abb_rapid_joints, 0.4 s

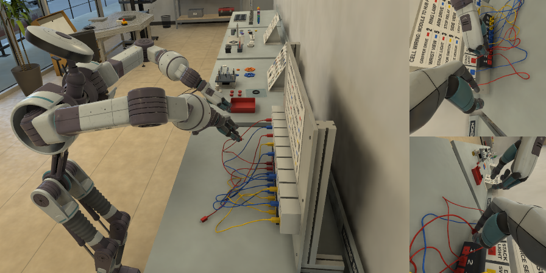R joints 130 15 -123 102 32 -26 35, 756 186 1022, 65 2 -76, 4 100 6, 1, tips 21 42 153, 24 71 155, 9 56 79. L joints 134 77 -118 126 41 -47 13, 688 371 1080, 49 42 -77, -70 71 -5, 9, tips 21 -37 153, 23 -79 155, 9 -54 93. Torso joints 483. Base. Camera 837 -1181 1830, -15 85 -50, 99 14 -6
T_ROB_R: MoveAbsJ [130.2,14.9,-122.7,101.9,32.0,-25.8,35.2], vmax, fine, tool0;
T_ROB_R: g_MoveTo 0.9;
T_ROB_R: Set_thumb [20.9,42.2,153.0];
T_ROB_R: Set_index [24.2,71.0,154.9];
T_ROB_R: Set_middle [8.7,56.1,78.7];
T_ROB_L: MoveAbsJ [133.6,77.4,-117.5,126.4,41.2,-46.6,12.9], vmax, fine, tool0;
T_ROB_L: g_MoveTo 9.4;
T_ROB_L: Set_thumb [21.2,-36.9,153.3];
T_ROB_L: Set_index [23.3,-79.0,154.6];
T_ROB_L: Set_middle [8.6,-54.4,92.8];
Set_torso [482.7];
Set_base [0.0,0.0,0.0];

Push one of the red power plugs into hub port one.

T_ROB_R: MoveAbsJ [125.4,11.8,-125.5,88.6,32.8,-15.1,30.9], vmax, fine, tool0;
T_ROB_R: g_MoveTo 0.2;
T_ROB_R: Set_thumb [25.4,64.5,145.7];
T_ROB_R: Set_index [27.7,49.7,146.3];
T_ROB_R: Set_middle [8.7,56.1,78.6];
T_ROB_L: MoveAbsJ [133.6,77.5,-117.5,126.4,41.3,-46.6,12.8], vmax, fine, tool0;
T_ROB_L: g_MoveTo 9.8;
T_ROB_L: Set_thumb [20.6,-36.7,153.6];
T_ROB_L: Set_index [23.0,-79.6,155.4];
T_ROB_L: Set_middle [8.3,-54.4,92.3];
